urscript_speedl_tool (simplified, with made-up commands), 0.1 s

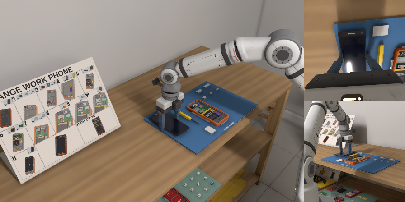R 69 747 922, 0 100 0, 72 0 70, 75. Camera 775, 0 58 82, 100 0 0

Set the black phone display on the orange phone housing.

speedl(in_tool([-0.014, 0.028, -0.053, 0.00, 0.00, 0.00]), a=5)
rq_move(88)
